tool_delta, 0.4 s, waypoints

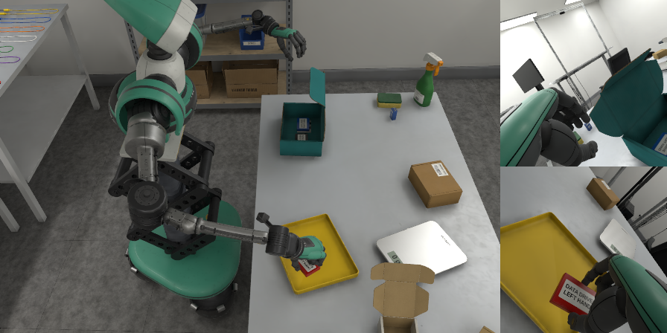R 96 1091 725, 0 100 -1, 86 0 51, 28, tips 15 18 125, 15 77 126, 6 44 63, -10 41 57, -22 41 52. L 124 939 1589, 39 80 -46, -68 59 44, 28, tips 15 -25 125, 21 -68 125, 4 -68 126, -13 -69 121, -27 -71 109. Base. Camera 1917, -4 70 72, 100 6 0

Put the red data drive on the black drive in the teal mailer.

R511505494500500502485t501518497i502482497m500500499r499501499l500501499 L500500500500500500499r500499500l500500500 B500500500
